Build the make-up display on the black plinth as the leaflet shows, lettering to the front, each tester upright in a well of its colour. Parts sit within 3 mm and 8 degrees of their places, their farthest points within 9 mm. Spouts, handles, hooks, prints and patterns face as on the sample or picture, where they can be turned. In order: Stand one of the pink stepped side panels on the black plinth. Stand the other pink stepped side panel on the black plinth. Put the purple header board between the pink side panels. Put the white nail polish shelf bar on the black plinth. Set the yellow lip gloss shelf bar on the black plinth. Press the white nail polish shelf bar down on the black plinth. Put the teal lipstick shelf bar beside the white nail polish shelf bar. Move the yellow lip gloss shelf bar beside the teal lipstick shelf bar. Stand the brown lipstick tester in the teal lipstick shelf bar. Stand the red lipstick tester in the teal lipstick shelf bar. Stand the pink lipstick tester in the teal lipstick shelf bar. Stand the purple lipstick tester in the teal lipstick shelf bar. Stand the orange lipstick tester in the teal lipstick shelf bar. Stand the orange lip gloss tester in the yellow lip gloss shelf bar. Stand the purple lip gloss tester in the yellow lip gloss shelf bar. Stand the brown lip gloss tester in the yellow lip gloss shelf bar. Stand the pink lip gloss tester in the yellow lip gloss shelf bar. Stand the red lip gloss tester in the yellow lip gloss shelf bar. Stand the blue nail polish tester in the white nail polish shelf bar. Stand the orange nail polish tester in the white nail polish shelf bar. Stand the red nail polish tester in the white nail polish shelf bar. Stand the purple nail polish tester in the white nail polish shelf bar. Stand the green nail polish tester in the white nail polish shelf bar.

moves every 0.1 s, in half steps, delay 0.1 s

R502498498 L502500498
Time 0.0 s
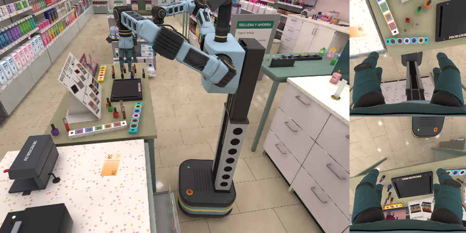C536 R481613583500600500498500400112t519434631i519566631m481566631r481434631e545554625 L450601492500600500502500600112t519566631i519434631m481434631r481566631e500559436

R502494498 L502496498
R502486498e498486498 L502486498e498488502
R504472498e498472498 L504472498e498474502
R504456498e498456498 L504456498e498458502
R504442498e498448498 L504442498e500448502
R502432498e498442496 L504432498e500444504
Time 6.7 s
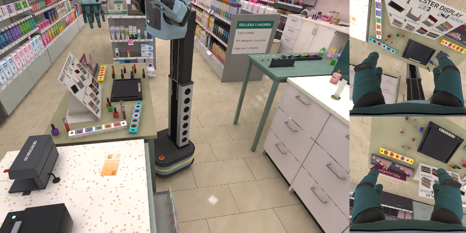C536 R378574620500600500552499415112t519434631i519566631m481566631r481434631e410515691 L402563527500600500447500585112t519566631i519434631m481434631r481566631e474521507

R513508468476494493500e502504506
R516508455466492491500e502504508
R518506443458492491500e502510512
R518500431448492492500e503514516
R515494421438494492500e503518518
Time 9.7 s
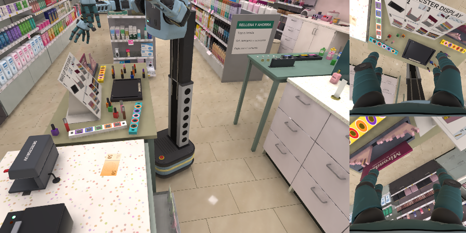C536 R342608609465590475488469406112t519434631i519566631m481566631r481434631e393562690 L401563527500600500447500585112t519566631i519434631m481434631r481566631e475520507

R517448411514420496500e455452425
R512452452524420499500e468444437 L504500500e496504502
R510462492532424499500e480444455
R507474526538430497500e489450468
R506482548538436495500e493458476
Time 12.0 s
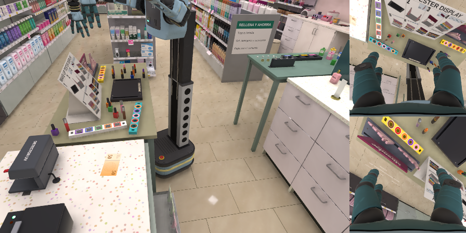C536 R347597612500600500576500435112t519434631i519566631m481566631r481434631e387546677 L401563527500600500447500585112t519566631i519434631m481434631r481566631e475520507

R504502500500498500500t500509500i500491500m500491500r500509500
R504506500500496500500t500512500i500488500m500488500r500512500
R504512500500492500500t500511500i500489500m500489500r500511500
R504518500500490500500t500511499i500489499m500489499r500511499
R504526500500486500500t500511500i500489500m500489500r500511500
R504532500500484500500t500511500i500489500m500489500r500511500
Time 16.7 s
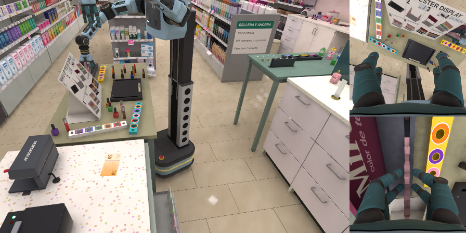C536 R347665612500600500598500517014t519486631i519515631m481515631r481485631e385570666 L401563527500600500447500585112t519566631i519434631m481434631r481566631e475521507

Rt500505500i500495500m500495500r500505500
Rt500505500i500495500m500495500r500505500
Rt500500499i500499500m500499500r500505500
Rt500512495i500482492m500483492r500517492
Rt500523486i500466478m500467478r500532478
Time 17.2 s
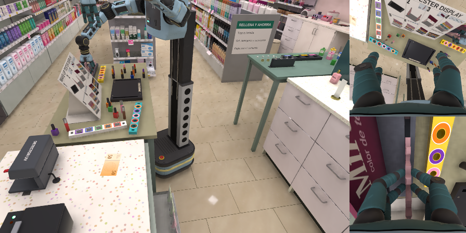C536 R347665612500600500598500518006t519489631i519512631m481512631r481490632e385570666 L401563527500600500447500585112t519566631i519434631m481434631r481566631e475521507

Rt500531479i500457464m500457464r500542464
Rt500529480r500540466
hold
Rt500528481
R504486500
R504470500
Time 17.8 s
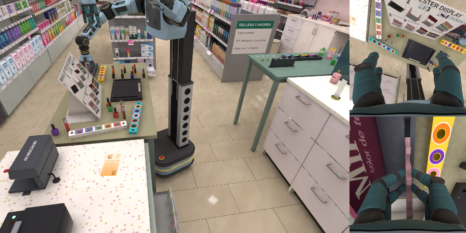C536 R347665612500600500598500517003t519492630i519511631m481510631r481491630e385570666 L401563527500600500447500585112t519566631i519434631m481434631r481566631e475521507

R504442500500506500500
R504412498500518500500
R508386496498530500500e499450528
R514368492498538500500
R524360485500542500500
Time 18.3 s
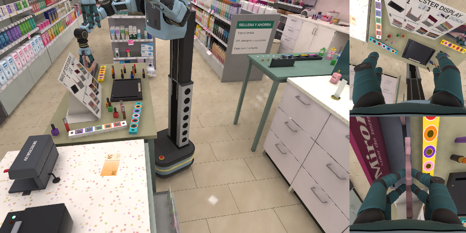C536 R348648611500600499600500504003t519492630i519511631m481510631r481491630e385562672 L401563527500600500447500585112t519566631i519434631m481434631r481566631e475521507

R535360475500546500500
R551372460500546498500
R568392444500546498500
R586422427500546498500e491472468
R599458415500546498500e486482450
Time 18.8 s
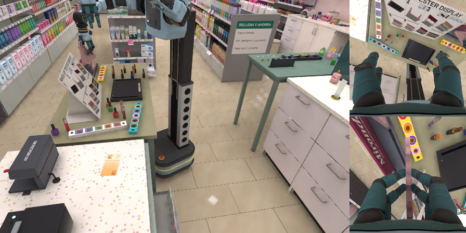C536 R356625604500600499597500476003t519492630i519511631m481510631r481491630e385555675 L401563527500600500447500585112t519566631i519434631m481434631r481566631e475521507

R609492408500546498500e484490435
R613516406498546498500e483504427
R611530408498546498500e485512418
R611536408498546498500t500527482i500458464e489518410
R609542410498546498500e495518406
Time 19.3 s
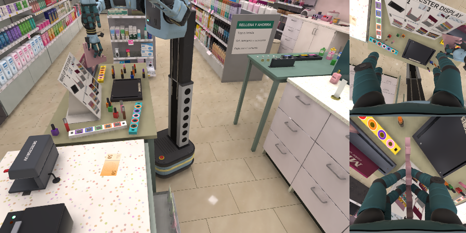C536 R377626586500600499584500446003t519492630i519511631m481510631r481491630e383554663 L401563527500600500447500585112t519566631i519434631m481434631r481566631e475520507

R609544410498546498500
R607548410498546500500
R607552410498546500500
R605554412498546498500
R603558414496546498500
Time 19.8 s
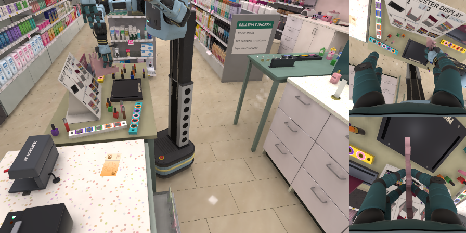C536 R398636567500600499562500422003t519492630i519510631m481510631r481491630e383559642 L401563527500600500447500585112t519566631i519434631m481434631r481566631e475521507

R601560414496546498500e542542392
R601564416496546498500e551546398
R597566419496546500500
R593568423496544500500
R578564437498538500500
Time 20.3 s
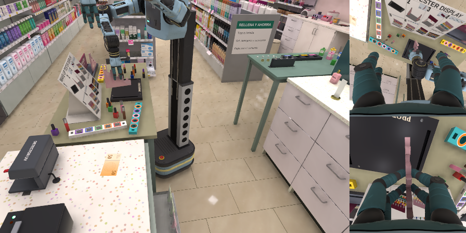C536 R418649549500600498534498406003t519492630i519510631m481510631r481491630e391568620 L401563527500600500447500585112t519566631i519434631m481434631r481566631e475521507

R557558456498530500500
R533542475498520500500
R516524489
hold
hold
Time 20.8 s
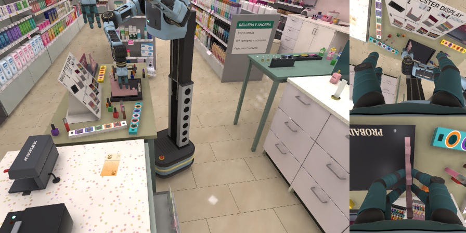C536 R427658541500600498517498402003t519492630i519510631m481510631r481491630e401576610 L402563527500600500447500585112t519566631i519434631m481434631r481566631e475521507

hold
hold
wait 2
R500498504
R498498506t500527483i500458463m500458464
hold
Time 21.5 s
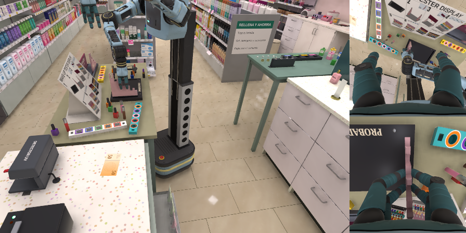C536 R427658541500600497517497402003t519492630i519510631m481510631r481491630e401577610 L402563527500600500447500585112t519566631i519434631m481434631r481566631e475521507

hold
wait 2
R500502502498500500500
R500506502
R502510502
R502512504498500498500
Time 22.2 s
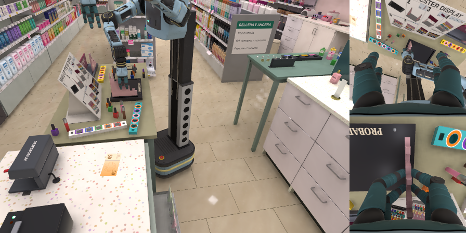C536 R427659542500600497517497402003t519491630i519510631m481510631r481491630e401577610 L402563527500600500447500585112t519566631i519434631m481434631r481566631e475521507

R502512502
R500512504498500500500
R500512502
R502512504
R502514502
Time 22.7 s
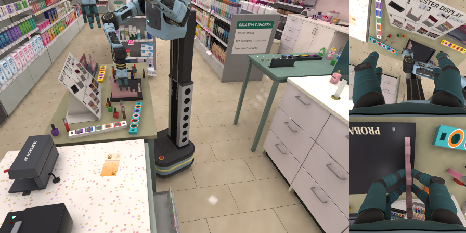C536 R427662542501600496517496402003t519491630i519510631m481510631r481491630e401578611 L402563527500600500447500585112t519566631i519434631m481434631r481566631e475521507

R500516504
R500518502
R500520502
R500520502
R500522504
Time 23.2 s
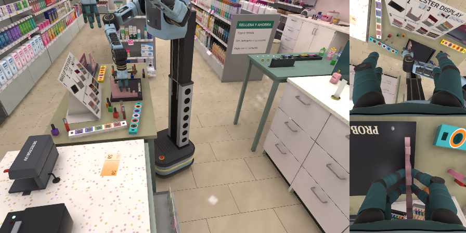C536 R427664542500600496517496402003t519491630i519510631m481510630r481491630e402580610 L402563527500600500447500585112t519566631i519434631m481434631r481566631e474521507

R500522504
R500522504t500526484
R500518502
R500514504t500528481i500459466m500459466
R500510504e502500496
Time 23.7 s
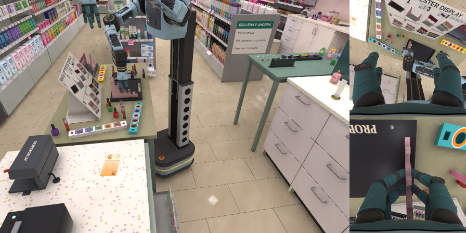C536 R427665542501600495517495402003t519491630i519510630m481510630r481491630e403581610 L402563527500600500447500585112t519566631i519434631m481434631r481566631e474521507

R500506502e502498496
R500502502e500496498
R500498502
R500496504
hold
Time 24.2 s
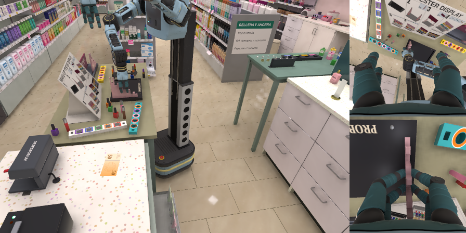C536 R427665542501600496517496402003t519492630i519510631m481510630r481491630e403580610 L402563527500600500447500585112t519566631i519434631m481434631r481566631e474521507

hold
hold
hold
Rt500515492i500476486m500476486r500523486
R500494502t500499500i500499500m500499500r500500499
Rt500498500i500502500m500502500r500498500
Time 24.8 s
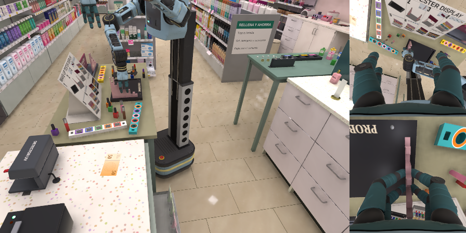C536 R427665542501600496517496402004t519491630i519511631m481511631r481491630e402580610 L402563527500600500447500585112t519566631i519434631m481434631r481566631e475521507

Rt500496500i500504500m500504500r500496500
Rt500494500i500506500m500506500r500494500
R502496504t500493501i500506500m500506500r500493500
R502482504t500495501i500504500m500504500
R502462504
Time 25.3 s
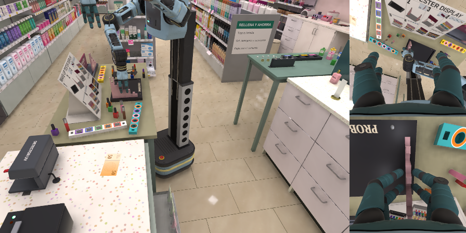C536 R427664542500600496517496402018t519483631i519518631m481517631r481483631e402579610 L402563527500600500447500585112t519566631i519434631m481434631r481566631e475521507

R506432504500498500500
R510408510500494500500
R511398530500484500500e465442519
R506398556500476500500
R485414583502468502500
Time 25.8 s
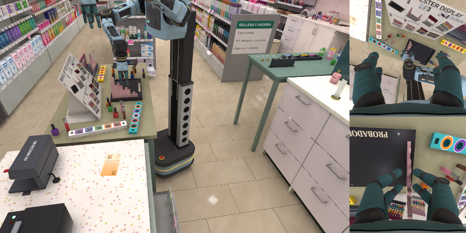C536 R428649544500600495522495403020t519482631i519518631m481518631r481481631e398573612 L402563527500600500447500585112t519566631i519434631m481434631r481566631e475521507

R462430603502464502500
R440450614502462502500
R426464617502462500500
R418474617504462500500e458468624
R414480615504462502500e468466627
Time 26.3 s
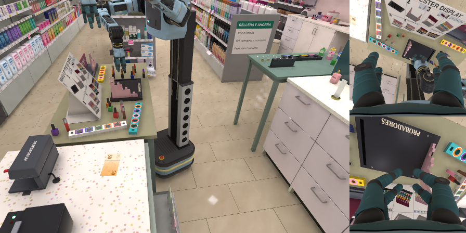C536 R419637564500600495546495411020t519482631i519518631m481518631r481481631e386563630 L401563527500600500447500585112t519566631i519434631m481434631r481566631e475521507

R412484613504460502500
R412486613504460502500
R410488613504460502500
R410488613502462502500
R410490613502462502500
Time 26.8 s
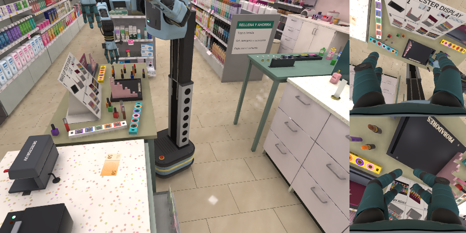C536 R398633589500600496570497429020t519482631i519518631m481518631r481481631e383557663 L401563527500600500447500585112t519566631i519434631m481434631r481566631e475521507

R410488613502462502500
R410488613504462502500e536488611
R410488611504460502500e542490601
R410488611504460502500e543494591
R410490611502460502500e545500580
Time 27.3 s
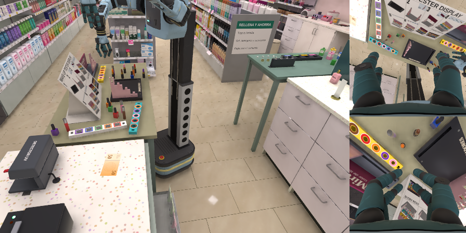C536 R381631609500600497585498448020t519482631i519518631m481518631r481481631e388555682 L401563527500600500447500585112t519566631i519434631m481434631r481566631e475520507

R410488613502462502500
R410488613502462502500
R410490613502462502500
R410494613504462502500
R410500611504462502500
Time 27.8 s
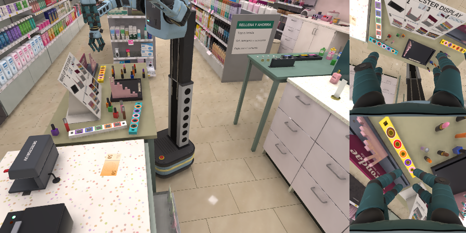C536 R361629634500600498597499475020t519482631i519518631m481518631r481481631e400555699 L401563527500600500447500585112t519566631i519434631m481434631r481566631e475520507

R410510609502462502500
R414528607502460502500
R418546603502460502500
R433570586502462502500
R448586566502466502500
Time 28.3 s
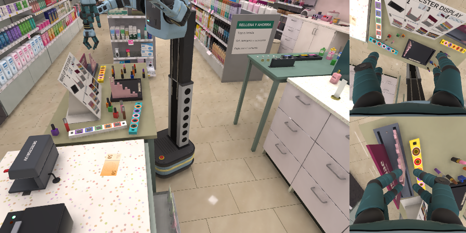C536 R344634653501600498600499500020t519482631i519518631m481518631r481481631e402556701 L401563527500600500447500585112t519566631i519434631m481434631r481566631e475520507

R469582541502472504500
R485568523502478504500
R496542510
hold
hold
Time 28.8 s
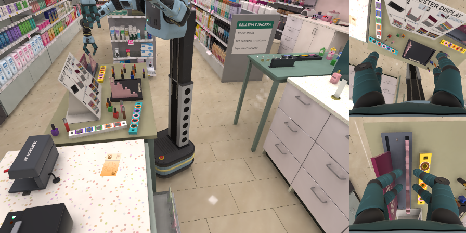C536 R339648660500600499599500517020t519482631i519519631m481518631r481481631e398559697 L401563527500600500447500585112t519566631i519434631m481434631r481566631e475520507

hold
R502500500
hold
hold
R502514498
R502534496502500500500
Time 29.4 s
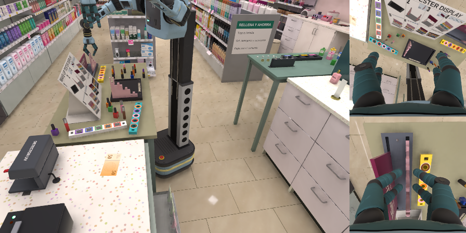C536 R339648661500600499599500517020t519482631i519519631m481518631r481481631e398560697 L401563527500600500447500585112t519566631i519434631m481434631r481566631e475520507

R502558496
R502572498
R504572500
R504560500
R504540500
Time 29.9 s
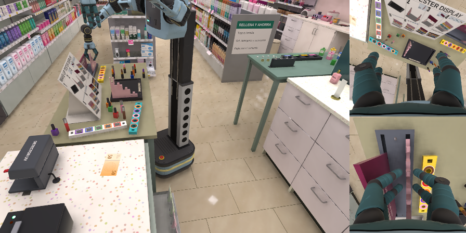C536 R338659660500600500599500517020t519482631i519519631m481518631r481481631e395563692 L401563527500600500447500585112t519566631i519434631m481434631r481566631e475520507

R504524500t500505500i500495500m500495500r500504500
hold
R504504498
Rt500505500i500495500m500495500r500504500
R502500500t500505500i500495500m500495500r500504500
